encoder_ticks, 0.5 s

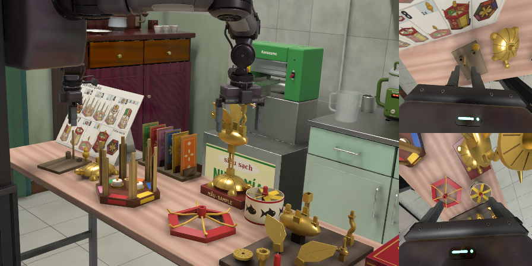R joints 95 59 -110 92 -74 2 63, 491 -343 1029, 0 0 -100, 86 -50 0, 110. L joints 88 63 -123 97 -55 -5 -79, 422 358 918, 0 0 -100, -38 -93 0, 26. Torso joints 882. Base. Camera -665 -1163 1392, 74 62 -26, 65 -76 4
3128,2715,797,3092,1205,2071,2768,110,3046,2763,649,3148,1419,1992,1145,26,882,0,0,2048

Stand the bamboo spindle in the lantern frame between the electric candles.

3128,2714,797,3092,1205,2071,2768,110,3027,2748,648,3126,1438,1993,1140,26,882,0,0,2048
